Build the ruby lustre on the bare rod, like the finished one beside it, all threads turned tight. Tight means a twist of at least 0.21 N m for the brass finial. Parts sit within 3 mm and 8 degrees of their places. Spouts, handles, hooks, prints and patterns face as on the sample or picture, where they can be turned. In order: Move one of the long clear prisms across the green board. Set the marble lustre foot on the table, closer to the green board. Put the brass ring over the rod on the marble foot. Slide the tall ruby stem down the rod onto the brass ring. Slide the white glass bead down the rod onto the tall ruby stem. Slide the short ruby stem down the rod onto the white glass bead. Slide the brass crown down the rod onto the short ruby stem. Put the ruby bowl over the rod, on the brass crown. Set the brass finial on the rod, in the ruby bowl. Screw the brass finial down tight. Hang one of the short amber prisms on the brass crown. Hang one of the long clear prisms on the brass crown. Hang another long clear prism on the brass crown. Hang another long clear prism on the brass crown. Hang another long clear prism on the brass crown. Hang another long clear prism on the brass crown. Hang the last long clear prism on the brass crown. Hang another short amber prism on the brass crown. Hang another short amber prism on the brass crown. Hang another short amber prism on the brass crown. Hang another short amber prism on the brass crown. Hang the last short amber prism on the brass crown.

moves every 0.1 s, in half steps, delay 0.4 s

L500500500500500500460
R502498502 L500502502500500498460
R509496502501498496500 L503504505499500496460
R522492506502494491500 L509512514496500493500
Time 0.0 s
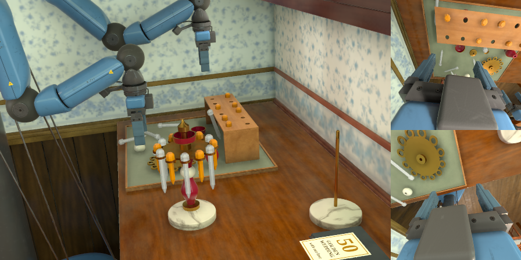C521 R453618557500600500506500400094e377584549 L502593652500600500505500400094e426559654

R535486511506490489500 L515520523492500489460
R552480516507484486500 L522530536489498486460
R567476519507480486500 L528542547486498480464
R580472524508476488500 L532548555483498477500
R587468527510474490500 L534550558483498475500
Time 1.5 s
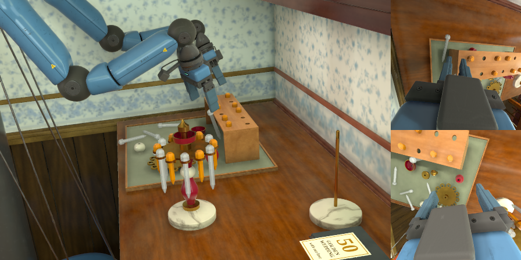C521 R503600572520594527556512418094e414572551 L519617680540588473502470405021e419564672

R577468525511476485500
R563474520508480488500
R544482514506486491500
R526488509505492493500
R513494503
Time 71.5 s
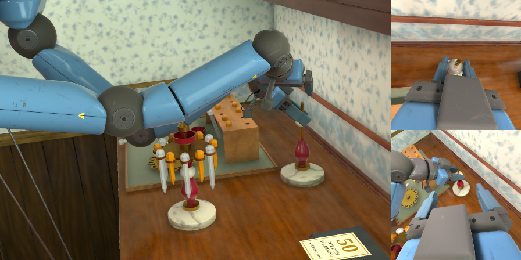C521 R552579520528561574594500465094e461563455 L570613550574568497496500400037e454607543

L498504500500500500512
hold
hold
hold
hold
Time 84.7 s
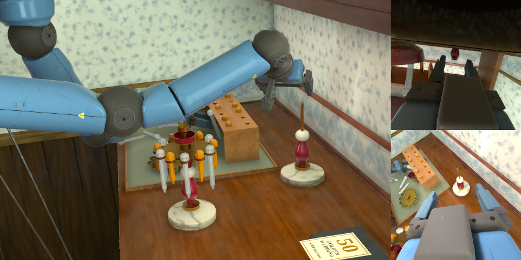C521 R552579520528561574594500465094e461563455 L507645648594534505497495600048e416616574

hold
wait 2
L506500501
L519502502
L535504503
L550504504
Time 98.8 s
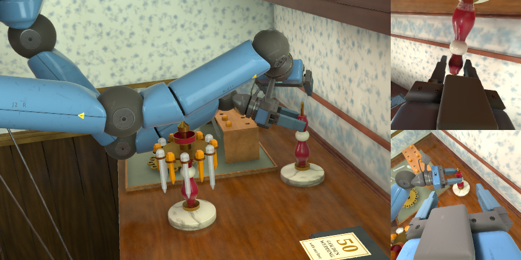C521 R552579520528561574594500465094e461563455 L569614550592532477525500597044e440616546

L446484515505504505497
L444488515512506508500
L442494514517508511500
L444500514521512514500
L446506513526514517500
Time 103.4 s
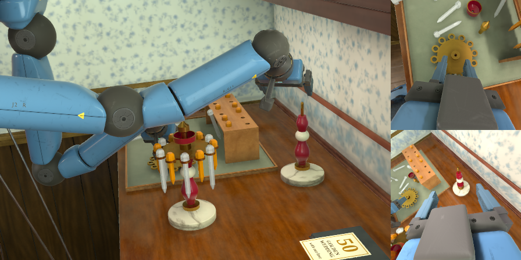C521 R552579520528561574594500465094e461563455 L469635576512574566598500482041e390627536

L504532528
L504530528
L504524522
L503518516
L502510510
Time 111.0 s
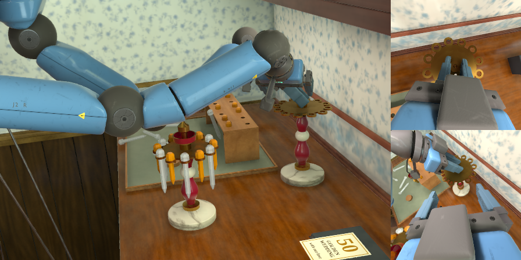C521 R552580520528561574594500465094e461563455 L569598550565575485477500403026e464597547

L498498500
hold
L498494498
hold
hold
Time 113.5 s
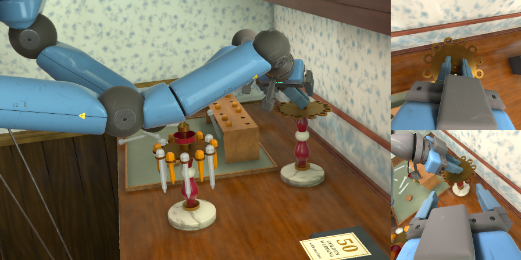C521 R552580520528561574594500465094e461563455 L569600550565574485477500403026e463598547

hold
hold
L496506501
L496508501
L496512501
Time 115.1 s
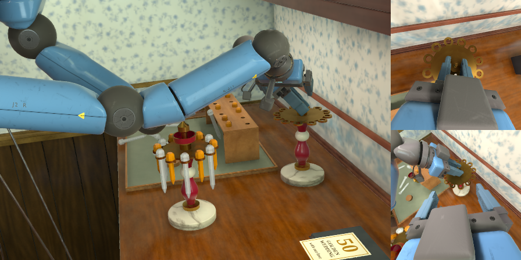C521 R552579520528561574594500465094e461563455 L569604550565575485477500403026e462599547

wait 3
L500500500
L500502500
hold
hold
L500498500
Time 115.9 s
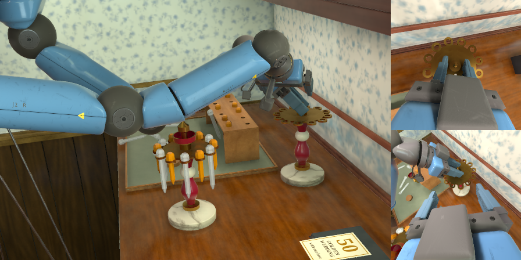C521 R552579520528561574594500465094e461563455 L569604550565575485477500403038e462599547

hold
L496494501
L490488500
L480480500
L472472502
L460466506
L447468513500500498535
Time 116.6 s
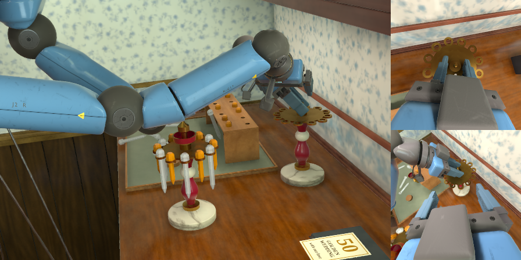C521 R552579520528561574594500465094e461563455 L569604550565575485477500403038e462599547

L435476523
L427488531500500498500
L420502541500500498500
L417514552499498496500
L416522558
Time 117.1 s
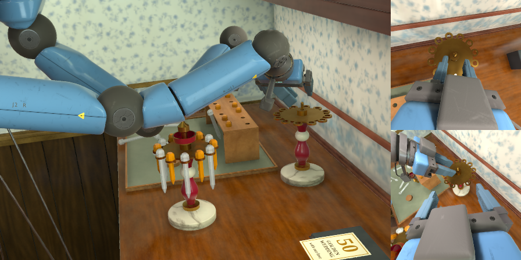C521 R552579520528561574594500465094e461563455 L560596551566574485477500403038e459602548

L418528559497500496500
L421532563499500496500
L424534567499498496500
L426536568499498496500
L428538568499500496500
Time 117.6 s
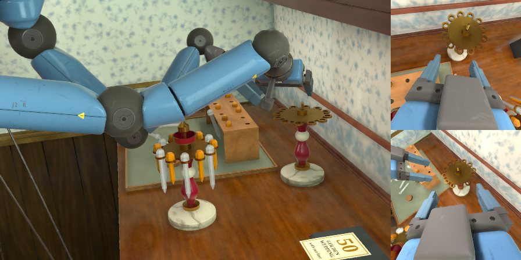C521 R552579520528561574594500465094e461563455 L538597564568572485479500402073e445612553

L430538567499500496500
L432538569499498496500
L435542570499498496500
L435544570499498496500
L437544570
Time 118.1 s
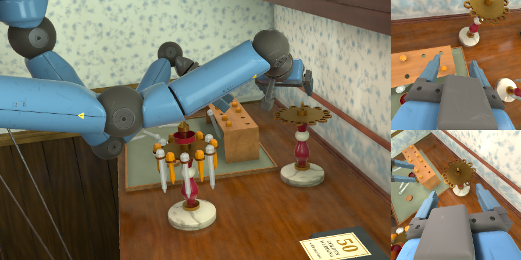C521 R552579520528561574594500465094e461563455 L517607582571569485479500402073e426620557

L441544571500498498500
L443548573499498496500
L448550574499498496500
L454552575499498496500
L459550572
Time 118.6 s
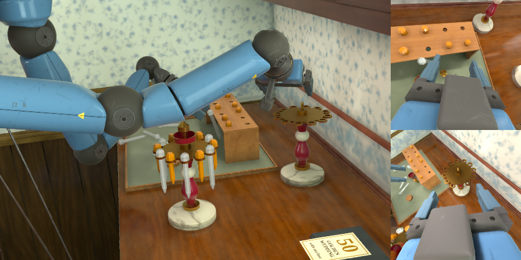C521 R552579520528561574594500465094e461563455 L498619602574566485480500402073e414623557

L468544562500498498500
L475536550502498498500
L484526534
L492514520
L496506509500500500500
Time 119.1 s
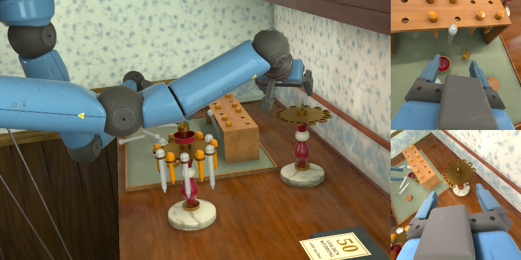C521 R552579520528561574594500465094e461563455 L485633622577563485481500402073e409623562

hold
hold
hold
hold
L505504497
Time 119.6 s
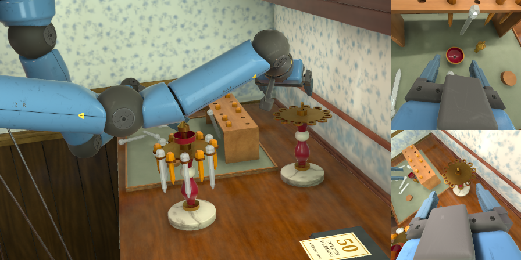C521 R552579520528561574594500465094e461563455 L481639631578561486482500402073e408621566

L512510498
L522518496
L529524494
L531526494
L529524494
L524520495
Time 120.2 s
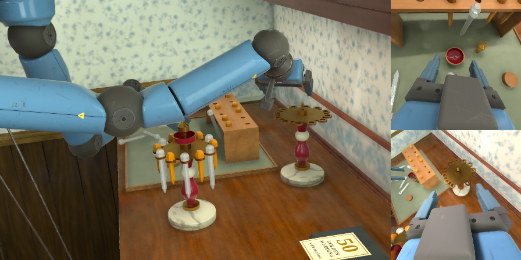C521 R552579520528561574594500465094e461563455 L483641630577562486482500402073e409621566

L518514496
L510508500
L504502501
L502500500
hold
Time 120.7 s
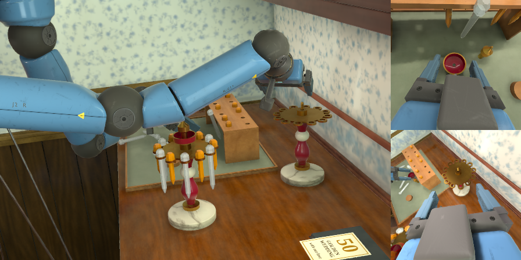C521 R552579520528561574594500465094e461563455 L491647629577562486482500402073e411621565

L500500500500498500468
hold
hold
hold
hold
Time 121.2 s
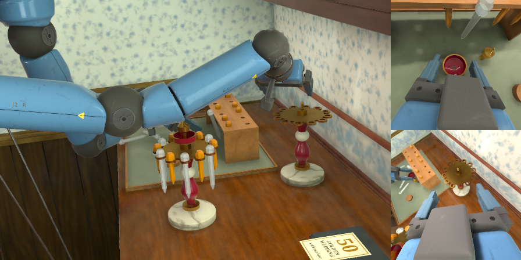C521 R552579520528561574594500465094e461563455 L492648629578562486482500402073e411621565

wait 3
L500492498
L499484496
L498472488
L498464478500502500500
L498454460
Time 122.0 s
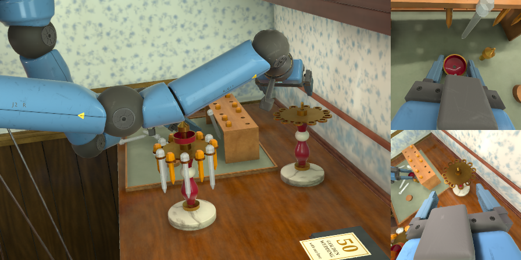C521 R552579520528561574594500465094e461563455 L492648629578562486483500402057e411621565

L501448443
L506448427
L514450418498504498500
L526450415
L534452416
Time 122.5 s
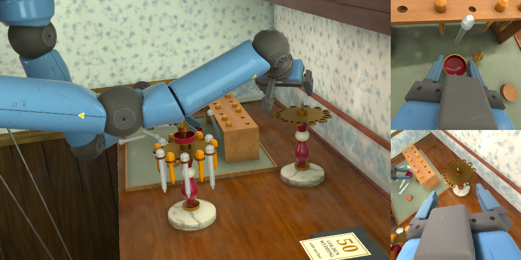C521 R552579520528561574594500465094e461563455 L491640623577562486482500402057e410622562

L543452420500502500500
L552452424
L557450429500504500500
L561450430
L564452432
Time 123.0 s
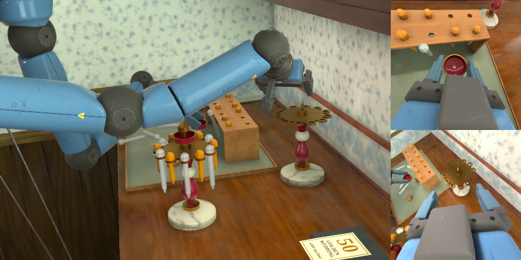C521 R552579520528561574594500465094e461563455 L497626601577562485481500402057e409625552

L566452434500502498500
L567452437
L569454439500502500500
L572454441500502500500
L574456444
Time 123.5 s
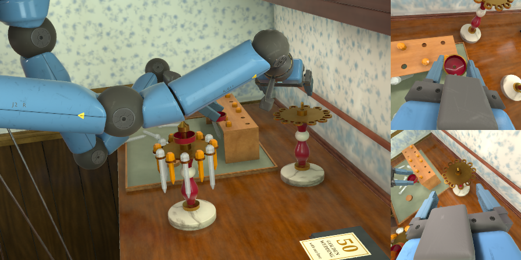C521 R552579520528561574594500465094e461563455 L513613581577562484479500402057e417624551

L578456450500502498500
L583458455
L586460460500502500500
L587462464500502500500
L586466470
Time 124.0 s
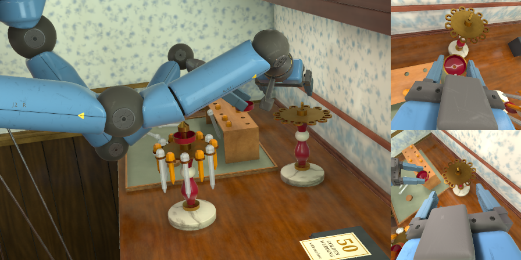C521 R552579520528561574594500465094e461563455 L533600564577562482478500403057e434618552

L583474477
L568486482
L551498488500502498500
L530508496
L514512499
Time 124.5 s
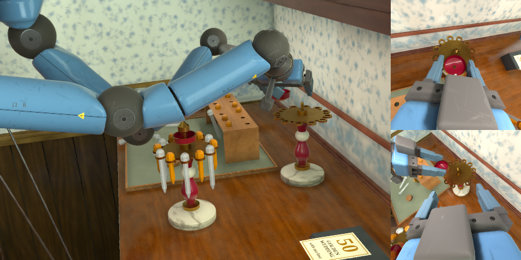C521 R552579520528561574594500465094e461563455 L557590553576562481476500403057e454606550

L506512499
L500510500
hold
hold
hold
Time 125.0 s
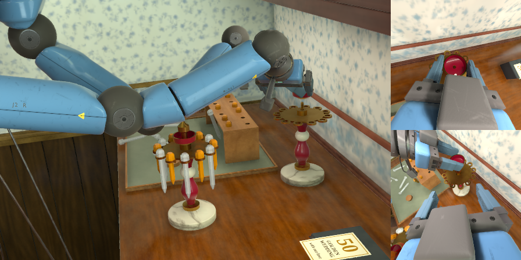C521 R552579520528561574594500465094e461563455 L569590550576561480475500403057e461600549

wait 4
L498502500
L496504501
L496506501
L498508500
L498510500
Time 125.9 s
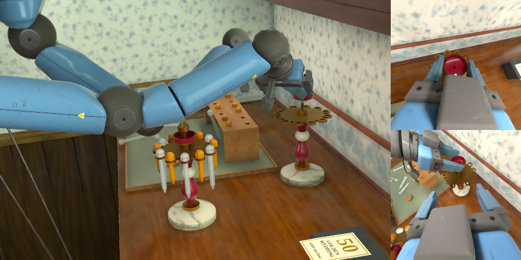C521 R552579520528561574594500465094e461563455 L570591550576561480475500403057e460601549

L498510500
L500510500
L500510498
L500508498
L498508500
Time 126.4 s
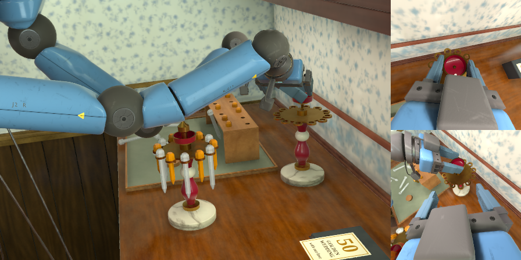C521 R552579520528561574594500465094e461563455 L569594550577561480475500403057e459602549

L498510500
L500510500
L500508500
L500506500
hold
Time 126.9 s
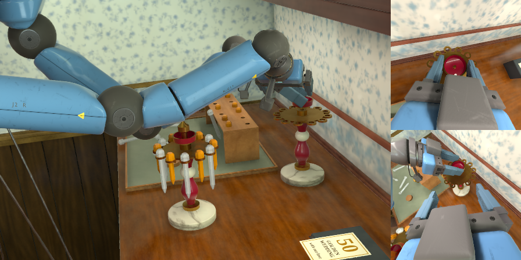C521 R552579520528561574594500465094e461563455 L569597550577561480475500403057e458603548

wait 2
L498504500
L494502501
L494500499
L497496496
L501496494
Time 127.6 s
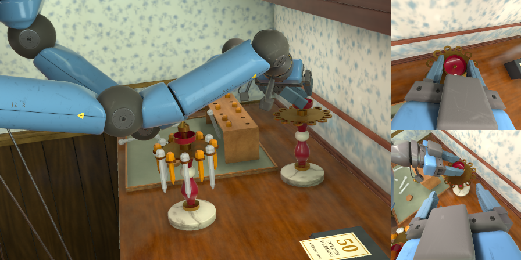C521 R552579520528561574594500465094e461563455 L569597550577561480475500403057e457604548

L503496495
L504498497500500500500
L504498501
L505498503
L501498506
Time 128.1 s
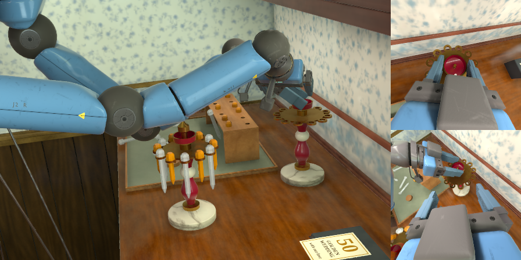C521 R552579521528561574594500465094e461563455 L569598550576561480475500403057e457604548

L497498505
L495500503
L496500499
L499500496
L501500496
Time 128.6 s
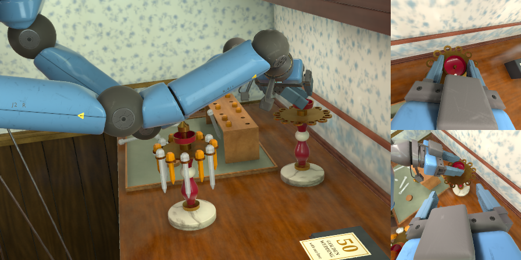C521 R552579520528561574594500465094e461563455 L569598550576562480475500403057e458603548

L502502498
L500502500
L498502500
L498502502
hold
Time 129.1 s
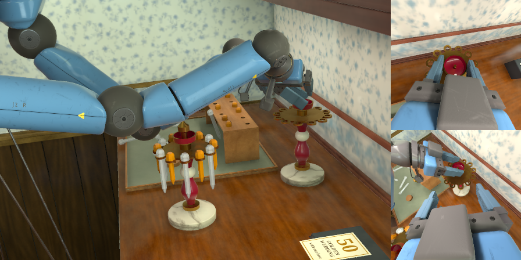C521 R552579520528561574594500465094e461563455 L569598550576561480475500403057e457603548

hold
hold
L500502500500500502512
hold
hold
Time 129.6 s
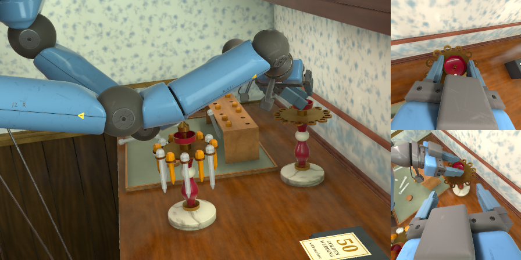C521 R552579520528561574594500465094e461563455 L569598550577561480475500403057e457604548

hold
hold
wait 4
R495500495498502500500 L494494501
R488502490496502503500 L488490502
R476504480491504504500 L478484504
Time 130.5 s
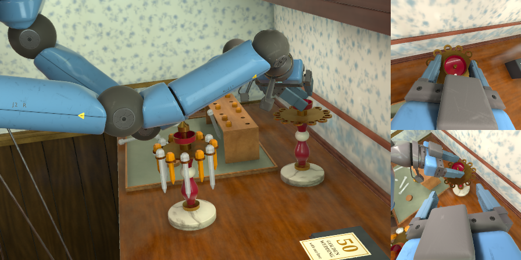C521 R552579520528561574594500465094e461563455 L569598550576562480475500403069e457603548

R467502470487506505500 L469476508
R455506460483510508500 L456474515
R448506453480512510500 L445478521500500502474
R443508450478512513500 L435494530503502504500
R445508452478510513500 L430510537503502504500
